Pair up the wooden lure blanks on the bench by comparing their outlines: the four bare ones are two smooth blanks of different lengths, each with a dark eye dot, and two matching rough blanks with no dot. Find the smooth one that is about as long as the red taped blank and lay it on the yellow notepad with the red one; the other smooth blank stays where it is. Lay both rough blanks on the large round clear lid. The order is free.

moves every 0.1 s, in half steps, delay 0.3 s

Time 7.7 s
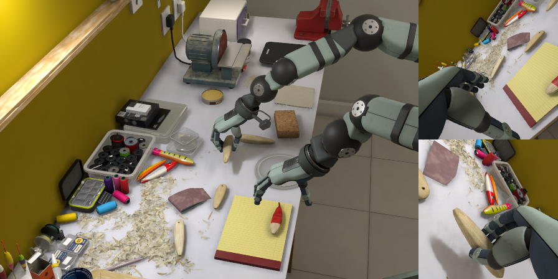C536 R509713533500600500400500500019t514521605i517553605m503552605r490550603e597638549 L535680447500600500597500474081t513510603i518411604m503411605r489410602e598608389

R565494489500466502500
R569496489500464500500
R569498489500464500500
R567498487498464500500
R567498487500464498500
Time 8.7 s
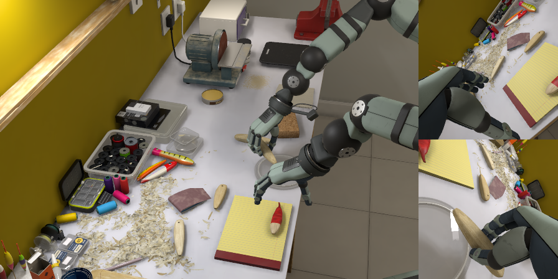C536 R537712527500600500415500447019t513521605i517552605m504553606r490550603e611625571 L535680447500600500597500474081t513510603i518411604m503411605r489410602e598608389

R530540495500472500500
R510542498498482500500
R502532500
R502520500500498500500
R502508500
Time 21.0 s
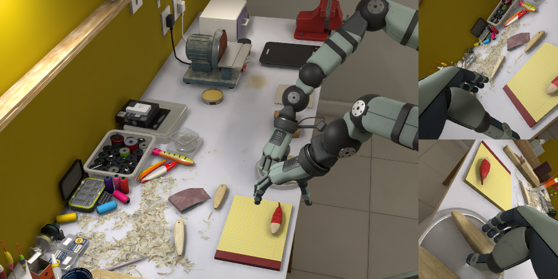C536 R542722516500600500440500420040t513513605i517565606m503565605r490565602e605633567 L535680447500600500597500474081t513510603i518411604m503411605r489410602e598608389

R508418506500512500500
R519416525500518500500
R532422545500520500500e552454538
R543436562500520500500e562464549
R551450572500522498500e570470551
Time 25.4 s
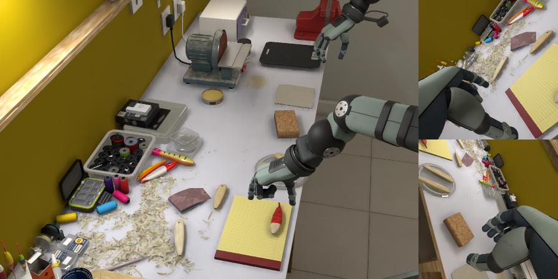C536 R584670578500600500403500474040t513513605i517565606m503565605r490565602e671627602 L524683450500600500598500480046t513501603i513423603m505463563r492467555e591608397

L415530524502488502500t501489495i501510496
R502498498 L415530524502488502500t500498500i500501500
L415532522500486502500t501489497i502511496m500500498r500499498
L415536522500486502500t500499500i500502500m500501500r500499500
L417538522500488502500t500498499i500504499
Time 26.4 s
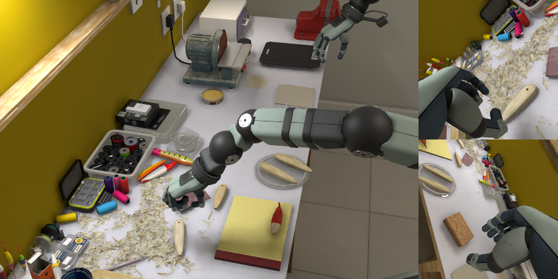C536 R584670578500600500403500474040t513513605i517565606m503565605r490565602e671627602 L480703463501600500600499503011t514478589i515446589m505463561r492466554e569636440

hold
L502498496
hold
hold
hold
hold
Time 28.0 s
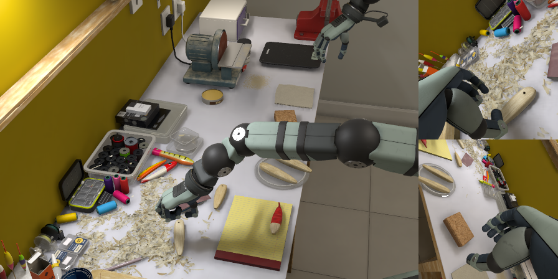C536 R584670578500600500403500474040t513513605i517565606m503565605r490565602e671627602 L478711463500600500600500504018t514482591i514439592m505463562r492466556e568643442

L504526498
L504518498
L504510498
hold
hold
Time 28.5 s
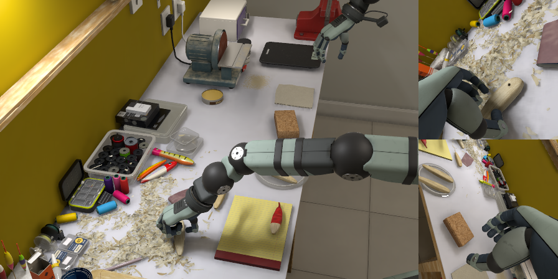C536 R584670578500600500403500474040t513513605i517565606m503565605r490565602e671627602 L478722463500600500600500504018t514482591i514439592m505463562r492466556e567652444

hold
L504504496t500496500i500504500
L504510496t501495500i501505500
L502510496i501505500
Li501505500
L504500498t500502499i500501499
Lt500498498i500504498m500500499r500500499
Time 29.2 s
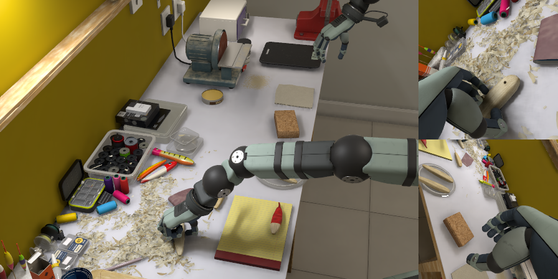C536 R584670578500600500403500474040t513513605i517565606m503565605r490565602e671627602 L478724463500600500600500504013t514479591i515443592m505463562r492466556e568654444

Lt500494498i501506497m500500497r500500497
L504496496t500493498i501507497
L504486496t500493498i501508497m500500497
L504472496t501492498m500500497r500500498
L510460498500508500500r500500498
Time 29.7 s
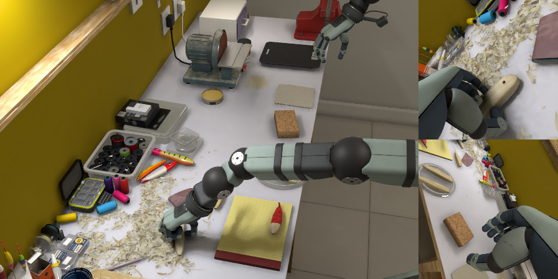C536 R584670578500600500403500474040t513513605i517565606m503565605r490565602e671627602 L478725463500600500600500504012t514478590i515445591m505463560r492466554e568654444

L516454501500518500500m500500497r500500498
L524460503500522500500
L528470503500518498500m500500498r500500498e502464464
L520482503502510498500t500493497i502509496m500500498
L508494500502504500500
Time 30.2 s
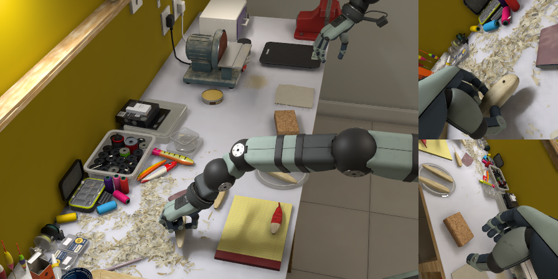C536 R584670578500600500403500474040t513513605i517565606m503565605r490565602e671627602 L480716463500600500600500495011t515478590i514445592m505463556r492466551e567642437

Lm500499498r500499498
hold
hold
hold
L530498503500502500500r500499499
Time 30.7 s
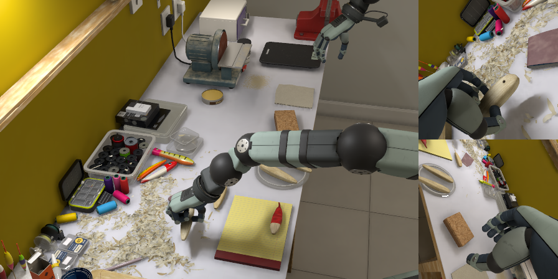C536 R584670578500600500403500474040t513513605i517565606m503565605r490565602e671627602 L483713464500600500599500488011t514477590i515445592m505463554r492465549e568639434

L558496512498506500500
L579492517498508500500
L591492520500508500500
L595494522500508500500
L593500524500508500500
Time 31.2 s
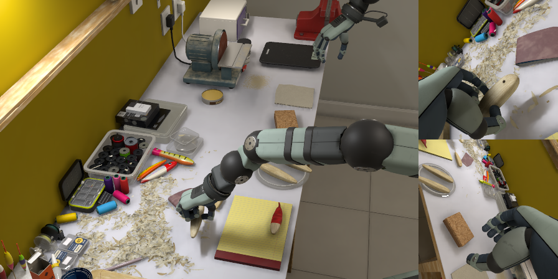C536 R584670578500600500403500474040t513513605i517565606m503565605r490565602e671627602 L493713467500600499599500485011t514477590i515445592m505462553r492464547e569632428

L577516519500508498500
L558532512500508498500
L532540505
L510538500502502500500
L502530498
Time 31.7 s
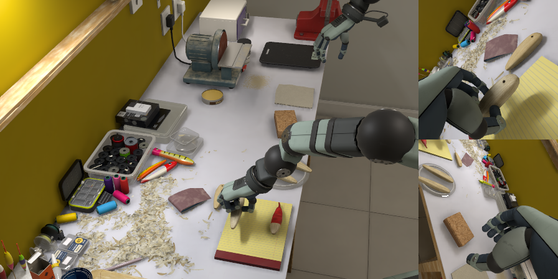C536 R584670578500600500403500474040t513513605i517565606m503565605r490565602e671627602 L515716473500600499597500477011t514477590i515445592m505462553r492464547e572625422

L502518498
L502508498
hold
hold
hold
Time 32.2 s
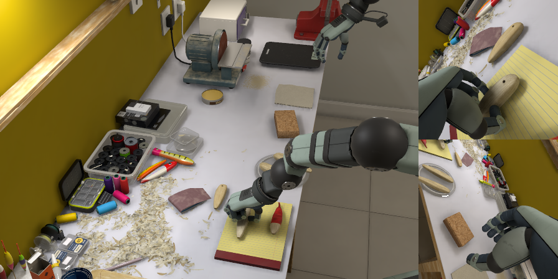C536 R584670578500600500403500474040t513513605i517565606m503565605r490565602e671627602 L516723473500600500597500477011t514477590i515445592m505462553r492464547e570629423

hold
Lt500495499i501507497
Lt500498499i500503499
Lt500501500i500499500
hold
Lt500501500i500499500
Lt500502500i500499500
Lt500504500i500497500
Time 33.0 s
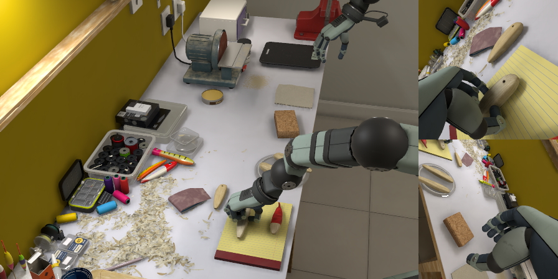C536 R584670578500600500403500474040t513513605i517565606m503565605r490565602e671627602 L516723473500600500597500477012t514478590i515443592m505462553r492464547e570629423

Lt499508500i499492499m500501503r500501502
Lt497510500i498490499m500501506r500501504
Li498491500m500501506r500501504
Lt500504500i499495500m500500505r500501505
Lt501502500m500500504r500501504
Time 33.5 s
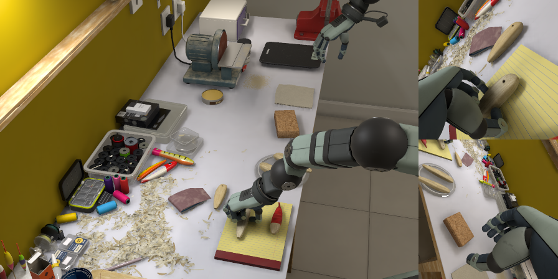C536 R584670578500600500403500474040t513513605i517565606m503565605r490565602e671627602 L516723473500600500597500477021t514484590i514438591m505463554r492464548e570629423

L500494498r500501504
L500476498m500500502
L502454498
L502434498
L504422496e519462487
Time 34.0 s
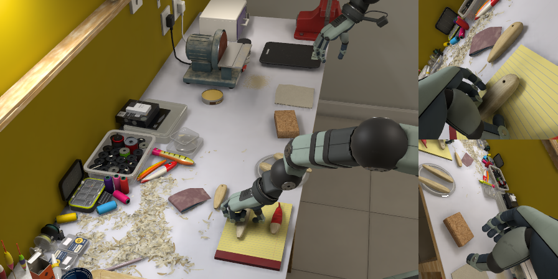C536 R584670578500600500403500474040t513513605i517565606m503565605r490565602e671627602 L516722473500600500597500477030t513490591i513431591m505464562r492466554e571628423

L509414488e523458477
L515412479e529454469
L523414469
L530422461
L530436463
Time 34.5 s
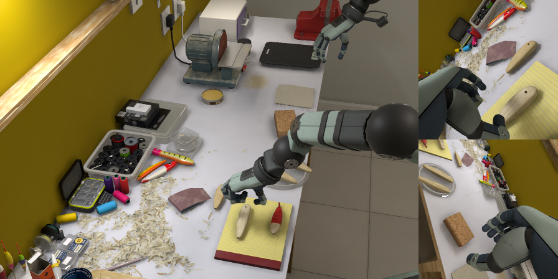C536 R584670578500600500403500474040t513513605i517565606m503565605r490565602e671627602 L517702471500600500597500477030t513490591i513431591m505464562r492466555e577616417

L523454471
L513476483
L504492494
hold
hold
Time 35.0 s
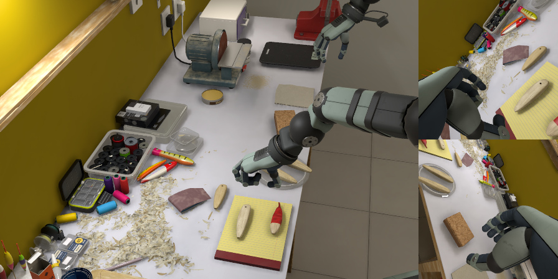C536 R584670578500600500403500474040t513513605i517565606m503565605r490565602e671627602 L523685463500600500597500477030t513490591i513431591m505464562r492466555e586608407

hold
hold
hold
L500500498
hold
hold
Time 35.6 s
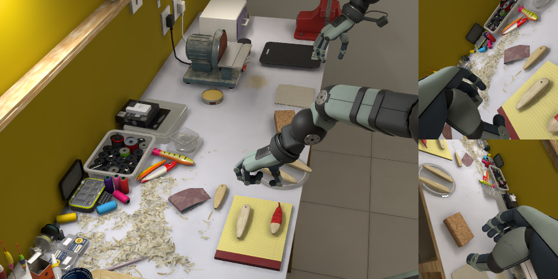C536 R584670578500600500403500474040t513513605i517565606m503565605r490565602e671627602 L523685463500600500597500477030t513490591i513431591m505464562r492466555e586608407

hold
hold
hold
hold
hold
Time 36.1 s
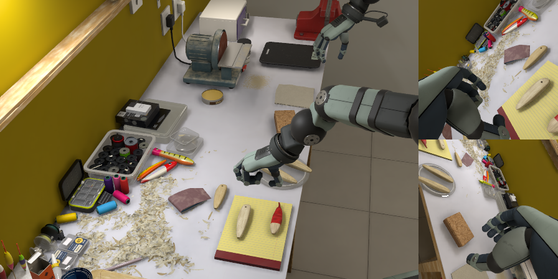C536 R584670578500600500403500474040t513513605i517565606m503565605r490565602e671627602 L523685463500600500597500477030t513490591i513431591m505464562r492466555e586608407

hold
hold
hold
hold
hold
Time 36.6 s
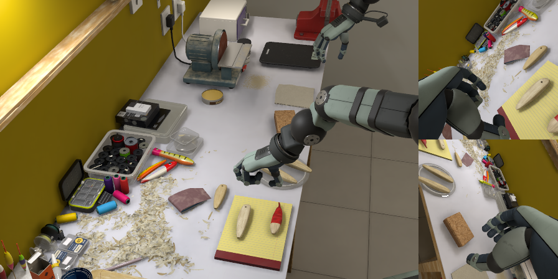C536 R584670578500600500403500474040t513513605i517565606m503565605r490565602e671627602 L523685463500600500597500477030t513490591i513431591m505464562r492466555e586608407

done
